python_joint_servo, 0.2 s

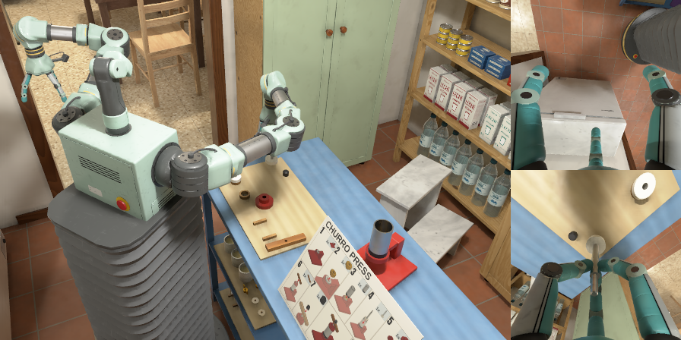R joints 82 21 -79 67 -138 115 117, 614 -145 158, 0 0 -100, 35 94 0, 7, tips 0 -13 143, 10 6 143, -9 5 143. L joints 106 15 69 111 26 125 96, 223 564 347, 0 0 -100, 0 -100 0, 142, tips 0 82 147, 71 -41 147, -71 -41 147. Torso joints 448. Base. Camera -704 -867 1246, 66 40 -64, 51 -86 -1
right.servo_j([1.435, 0.371, -1.382, 1.170, -2.414, 2.012, 2.039])
right.gripper.move(0.007)
right.move_thumb(0.000, -0.013, 0.143)
right.move_index(0.010, 0.006, 0.143)
right.move_middle(-0.009, 0.005, 0.143)
left.servo_j([1.843, 0.258, 1.200, 1.934, 0.453, 2.175, 1.678])
left.gripper.move(0.142)
left.move_thumb(0.000, 0.082, 0.147)
left.move_index(0.071, -0.041, 0.147)
left.move_middle(-0.071, -0.041, 0.147)
torso.move(0.448)
base.move(0.000, 0.000, 0.000)

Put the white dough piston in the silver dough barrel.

right.servo_j([1.522, 0.508, -1.404, 1.328, -2.363, 2.092, 1.929])
right.gripper.move(0.009)
right.move_thumb(0.000, 0.005, 0.132)
right.move_index(-0.014, -0.008, 0.124)
right.move_middle(0.014, -0.009, 0.125)
left.servo_j([1.845, 0.257, 1.199, 1.936, 0.452, 2.175, 1.677])
